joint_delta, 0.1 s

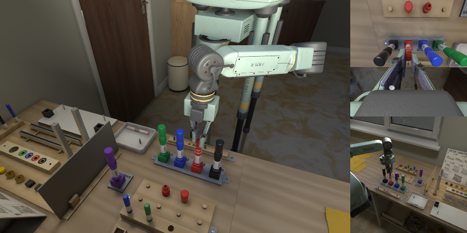R joints -84 107 73 117 68 96 131, 603 148 905, 1 0 -100, 21 -98 0, 13. Torso joints 562. Base. Camera 1020 357 1355, -64 -46 -62, -57 82 -2

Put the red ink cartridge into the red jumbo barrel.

R498484538521528471496488
